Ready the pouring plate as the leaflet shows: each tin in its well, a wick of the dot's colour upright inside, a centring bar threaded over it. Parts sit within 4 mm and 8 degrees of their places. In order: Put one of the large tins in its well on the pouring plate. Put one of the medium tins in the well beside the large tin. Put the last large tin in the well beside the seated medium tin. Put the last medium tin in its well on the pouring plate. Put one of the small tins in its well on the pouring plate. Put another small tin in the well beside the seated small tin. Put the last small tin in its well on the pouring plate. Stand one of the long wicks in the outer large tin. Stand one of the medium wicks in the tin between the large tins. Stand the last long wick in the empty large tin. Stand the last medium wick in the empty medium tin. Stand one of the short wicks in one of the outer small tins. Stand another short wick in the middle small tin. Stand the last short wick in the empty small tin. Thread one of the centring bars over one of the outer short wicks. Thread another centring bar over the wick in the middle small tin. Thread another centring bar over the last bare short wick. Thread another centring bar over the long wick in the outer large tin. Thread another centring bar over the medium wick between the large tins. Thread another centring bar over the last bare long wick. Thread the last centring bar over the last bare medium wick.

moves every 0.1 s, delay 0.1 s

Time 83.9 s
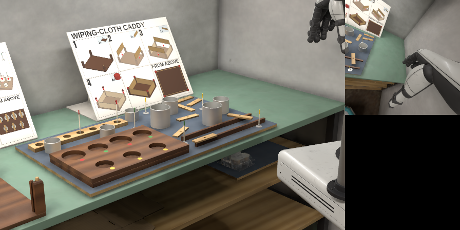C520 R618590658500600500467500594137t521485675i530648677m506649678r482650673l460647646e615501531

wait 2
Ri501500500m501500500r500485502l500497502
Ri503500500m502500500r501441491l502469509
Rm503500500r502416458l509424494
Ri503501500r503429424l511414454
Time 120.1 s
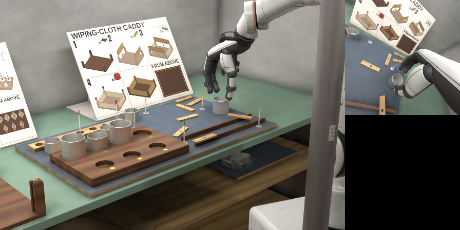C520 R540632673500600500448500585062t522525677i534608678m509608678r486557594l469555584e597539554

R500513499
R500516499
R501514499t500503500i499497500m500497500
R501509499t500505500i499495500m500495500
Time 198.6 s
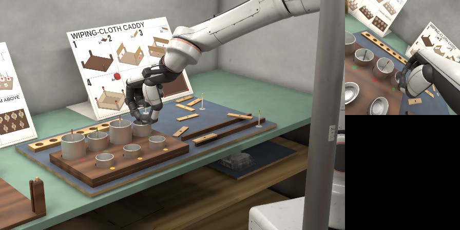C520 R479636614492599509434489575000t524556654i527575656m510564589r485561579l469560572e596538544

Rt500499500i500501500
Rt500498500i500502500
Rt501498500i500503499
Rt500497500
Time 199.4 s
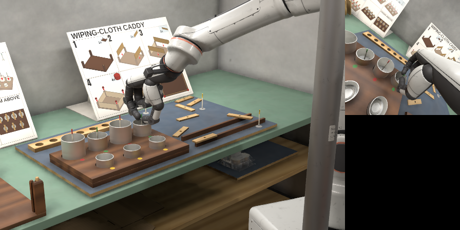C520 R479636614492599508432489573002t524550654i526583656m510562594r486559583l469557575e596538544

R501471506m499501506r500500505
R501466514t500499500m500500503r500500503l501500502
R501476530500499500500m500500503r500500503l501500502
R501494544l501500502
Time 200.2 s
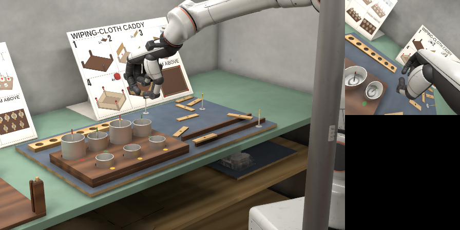C520 R479625637493599507430490571003t524549655i525585656m509561605r486557593l469556584e590539551

R501506553501499501500
R501506553501499501500
R501509549501499501500
R502512542
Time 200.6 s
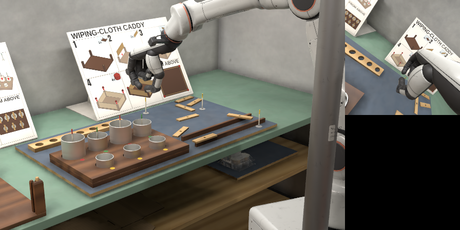C520 R479628660493599507429490569003t524549655i525585656m509561605r486557594l470555585e581543563

R502515527502500501500
R501514512
R501510504
R501506501
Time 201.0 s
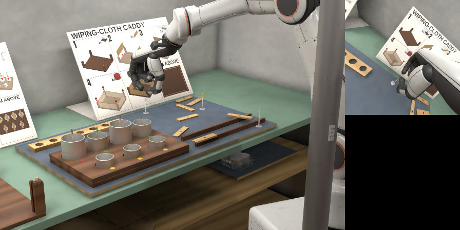C520 R479634673492599507428489568003t524549655i525585656m509561605r486557594l470555585e576547572

hold
hold
hold
hold
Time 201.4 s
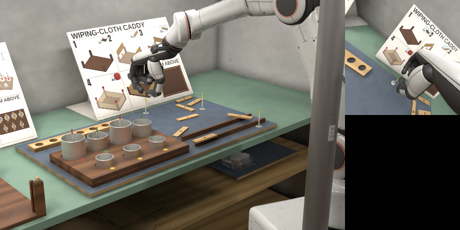C520 R479635673492599508428488569003t524549655i525585656m509561605r486557594l470555585e576548572

hold
R502499499
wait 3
R501500499
R501502499
R501503499
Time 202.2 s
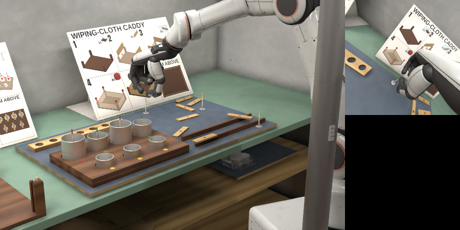C520 R479636673492599508428488569003t524549655i525585656m509561605r486557594l470555585e576547572

R501503499
R502506499
R502509499
R501511499
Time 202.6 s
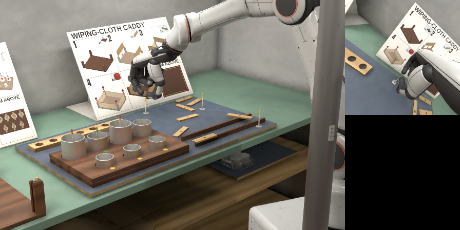C520 R479638673492599508428488569003t524549655i525585656m509561605r486557594l470555585e576548572

R501510499
R501505499
R501500500500500500500
hold
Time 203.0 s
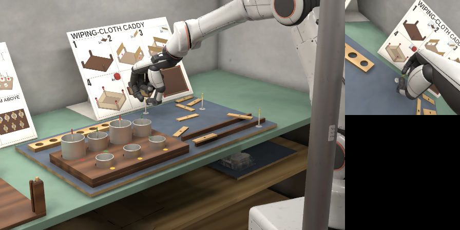C520 R479642672492599508428488569003t524549655i525585656m509561605r486557594l470555585e575548573

hold
R502499500t500503500i500498500
R502500500t500505500i500495500
hold
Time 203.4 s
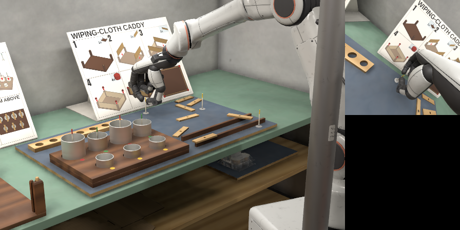C520 R479642673492599508428489569002t524550655i525584657m509561605r486557594l470555585e575548573

Rt500504500i501495500
Rt500503500i501495500
R501498499t500503500i501495500
R501492500t500504500i500495500
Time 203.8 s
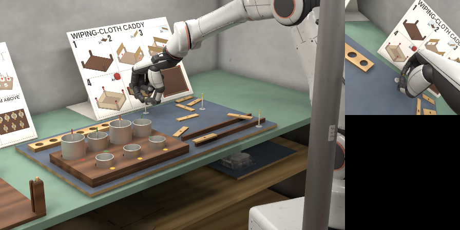C520 R479643673492599508428489569000t525555655i526578657m509561605r486557594l470555585e575548574

R501485499t500500499i500499499
R500476494t500502498i500498498m500500499r500500498l500500499
R499472486t501504497i501496497m500500496r500500496l501500496
R496472472t501505497i501495497m500499495r500500496
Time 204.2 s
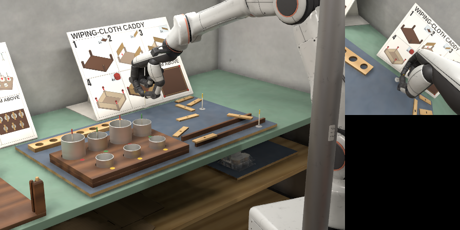C520 R479635671492599508428488569000t524556654i526577656m509561605r486557593l470555584e576547572

R494476460m500500495r500500496l501501496
R493481453500501500500t501505498m500500495r500500496l501501496
R492485451m500500495r500501496
R492487449499501499500m500500496r500501496l501501497
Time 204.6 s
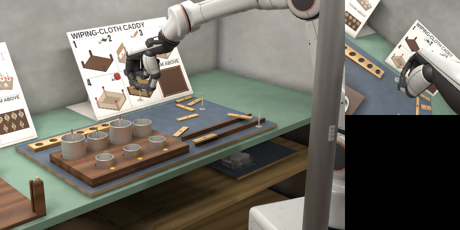C520 R476626654491599509429487570000t525557654i527576656m509561598r486557587l470556579e581543561

R492488448499501499500m500500496r500501496l500501497
R492488450499501499500m500500496r500501496l500501497
R492489450499501499500m500500496r500501496l500501497
R492489450499501500500
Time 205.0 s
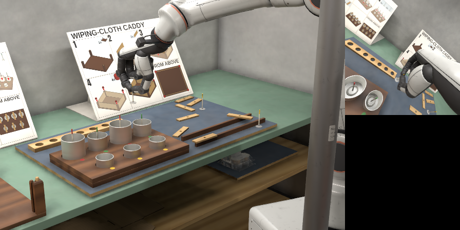C520 R472621633492599509431488571000t525557654i527576656m509561593r486558583l470558575e587540551

R492489449499501500500m500502498r499502498l500501498
R492489449
R492489449
R492489449499501499500m500501499r500502499l500501499
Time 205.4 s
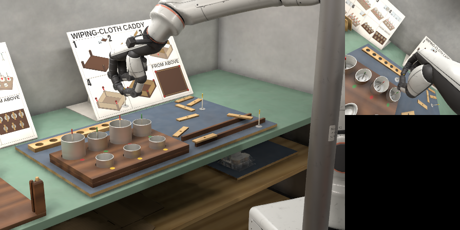C520 R468616611492599510432487572000t525557654i527576656m509563590r486560580l469559573e593538545

R492489449
R491489449
R492490450498501500500
R492493450
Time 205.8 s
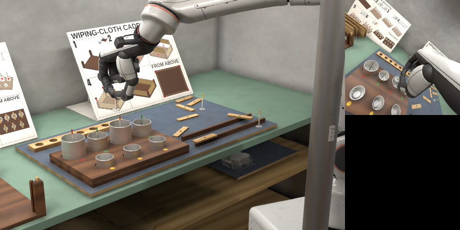C520 R464611589492599510433487573000t525557654i527576656m509564589r486561580l469560572e596538542

R491497449499501499500
R492510453499501499500
R493524459
R496535471
